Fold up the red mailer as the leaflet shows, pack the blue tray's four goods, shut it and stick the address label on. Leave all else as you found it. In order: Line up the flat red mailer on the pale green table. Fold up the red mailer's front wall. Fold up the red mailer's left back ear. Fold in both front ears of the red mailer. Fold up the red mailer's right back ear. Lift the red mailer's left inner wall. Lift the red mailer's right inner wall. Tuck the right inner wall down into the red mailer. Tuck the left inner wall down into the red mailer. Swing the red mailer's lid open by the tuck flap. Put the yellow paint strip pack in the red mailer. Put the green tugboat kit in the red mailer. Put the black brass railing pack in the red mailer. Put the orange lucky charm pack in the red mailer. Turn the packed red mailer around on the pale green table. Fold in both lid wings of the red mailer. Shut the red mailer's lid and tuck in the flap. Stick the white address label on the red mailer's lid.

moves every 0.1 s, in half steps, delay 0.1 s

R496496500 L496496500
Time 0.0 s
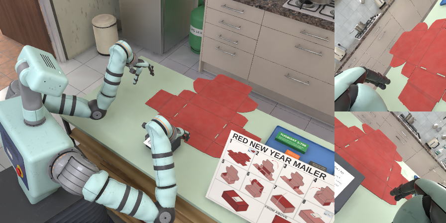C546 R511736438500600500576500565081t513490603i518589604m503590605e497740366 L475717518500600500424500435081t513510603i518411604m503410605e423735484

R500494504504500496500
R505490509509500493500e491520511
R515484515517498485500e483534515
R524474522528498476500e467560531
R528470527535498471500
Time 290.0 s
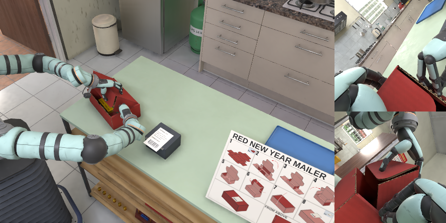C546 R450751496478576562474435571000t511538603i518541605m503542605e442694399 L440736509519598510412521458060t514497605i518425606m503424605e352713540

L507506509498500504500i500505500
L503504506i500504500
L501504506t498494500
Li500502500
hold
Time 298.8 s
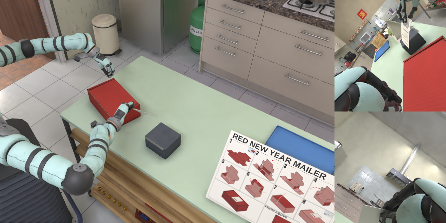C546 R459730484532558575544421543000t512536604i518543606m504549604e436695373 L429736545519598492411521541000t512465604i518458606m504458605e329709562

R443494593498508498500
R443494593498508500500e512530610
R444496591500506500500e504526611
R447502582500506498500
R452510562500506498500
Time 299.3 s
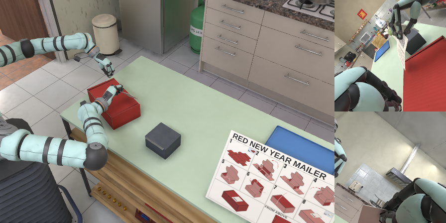C546 R444729513537559572547421540000t512536604i518543606m504548604e440706406 L429736545519598491411521541000t512465604i518458606m504458605e329709562

R459520532
R465532505t503508497i499493497
R473540488t503507497
R476544480
R476544480m500498499
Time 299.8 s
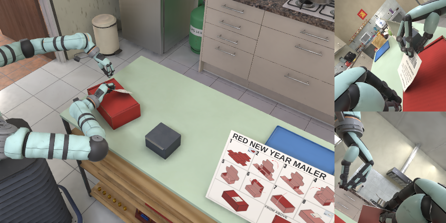C546 R435737518539559571548421539000t512536604i518543605m504548604e437713412 L429736545519598491411521541000t512465604i518458606m504458605e329709562

R479538484
R487528489
R493516493
hold
R498500498
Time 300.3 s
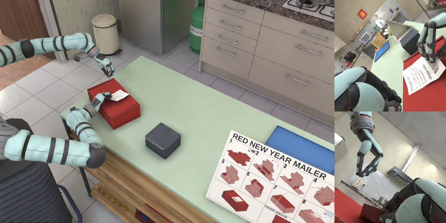C546 R431746515539558571547421539000t512535604i517542605m504548604e435720411 L429736545519598491411521541000t512465604i518458606m504458605e329709562

R498498498
hold
hold
hold
R498496496
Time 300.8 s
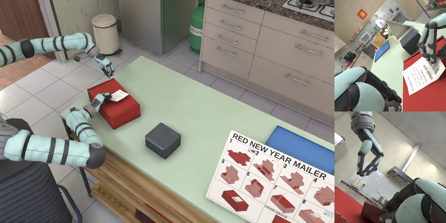C546 R430747515539559571548421539000t512535604i517542605m504548604e435720411 L429736545519598491411521541000t512465604i518458606m504458605e329709562

hold
hold
R500498500500504500500 L510504481
R498498500500506500500 L523512462
R498498500500508500500 L539522441
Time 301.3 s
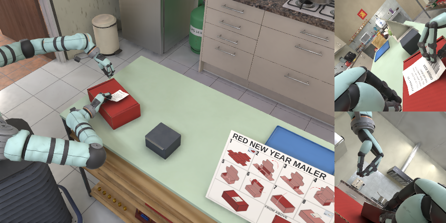C546 R431747515540559570548421538000t512535604i517542605m504548604e435720411 L430736544519598491411521541000t512465604i518458606m504458605e330709561

R498496500500510500500e494504518 L549528428500502500500
R498496500500510500500e496504518 L549532428
R496496502500508500500e495506514 L540536437
Re495506510 L521538462
R496496500500502500500 L507536485
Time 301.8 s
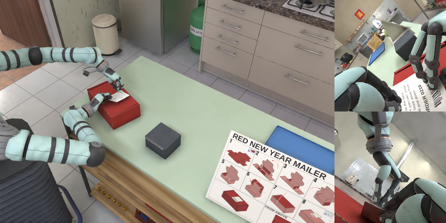C546 R431747515545559567551421534000t512535604i517542605m504548604e434722414 L442745527518598491412520542000t512465604i518458606m504458605e342713551

L498528496
R498496500t503506499i500494498m500501501 L496518500t501489496i499508497m500503498
Rt502505499i500495498 L500518500t504476488i497519491m500509496
Lt507466476i496528483m501514492
Lt505472483i497521488m502510494
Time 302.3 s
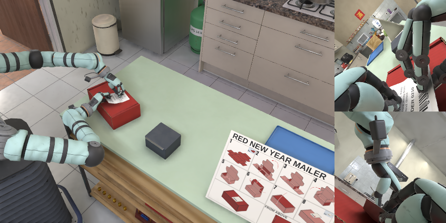C546 R430746515546559567551421534000t513535604i518544606m504547604e433722414 L442750525519598491412521542000t512461603i519459605m503458605e343715549

Lt504484492i498512494m502505498
Lt505480488i498514491m502506497
Rt500504499i499496499 Lt507470478i497522485m502510494
Rt500501500i500499500 Lt507468476i497524484
Rt500499500i500500499 Li497523485m499512493
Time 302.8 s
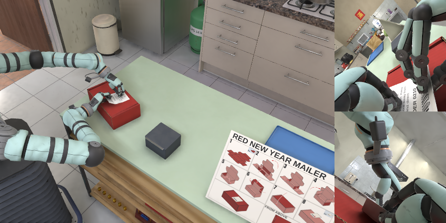C546 R430747515546559567552421534000t514535605i518544606m504548605e433722414 L443750525520598491412521542000t512458602i518462604m505459604e343716549

Rt501499500i500501500m500502500 Lt507469477
Rt500498500i500502500m500503500 Lt506475482i498518489m501509495
Rt500497500i500503500m500503500 Lt504481488i499513493m500506497
Rt500493499i500507499m500506500 Lt502488493i500508496m500504499
Rt500489499i500511499m500509500 Lt501496497i502503499m500501501
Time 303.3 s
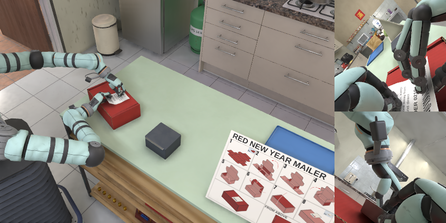C546 R430747515546559567552421534004t513531605i518546606m504550605e433722414 L443750525519598491412521542000t511457601i517463603m502460603e343716549

Rt500488499i500510500m500506500 Lt501503500i504498501m500498502
Rt499490499m500502500 Lt501503500i505497501m500498502
Ri500502500 Lt499503500i502497501
R498496498t499501500 Lt498503500
Rt500504501 Lm499497503
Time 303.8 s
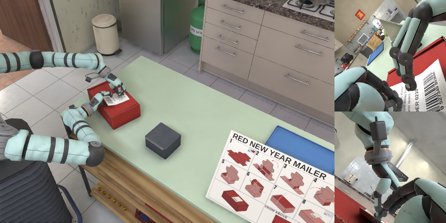C546 R430747515546559567552421534026t513518604i518557605m504557605e433722414 L443750525520598491412522542000t511460601i519462604m503460603e343716549

R500494500 Li502497501
hold
R498496500
R498496498 L496514500500502502500i502496502
R496496496 Lt497503500
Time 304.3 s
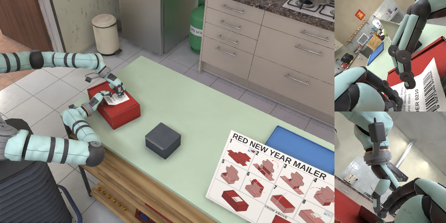C546 R430746515546559567552421534022t513522604i518557605m504557605e434722414 L443750525520598491412522542000t511460600i520462604m502461603e343716549

R493496493
R485494491
R481494486
R481494486
R485494489
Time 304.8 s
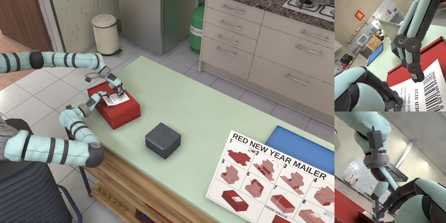C546 R427745512546559567552421534022t513522605i518557605m504557605e433723413 L443750525520598491412522543000t511460600i520462604m502460603e343716549

hold
R498498500
Li502496501
Lm499496503
hold
Lt497503500
